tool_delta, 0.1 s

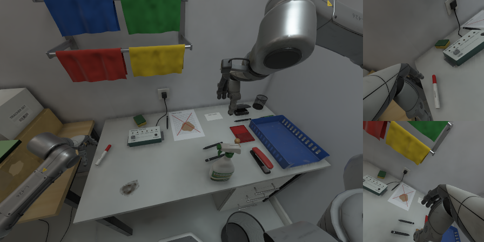R 146 256 362, -1 100 1, -5 -1 100, 70, tips 12 8 134, 25 93 135, 6 94 135, -11 94 131. L -458 574 379, 0 100 0, 20 0 -98, 104, tips 9 10 133, 25 -112 135, 6 -113 135, -11 -113 131. Base. Head -11 43. Camera 1413, 0 68 73, 100 0 0

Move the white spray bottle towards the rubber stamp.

R480472529501499503500t500499500i500500500r500500500 L500500500500500500500
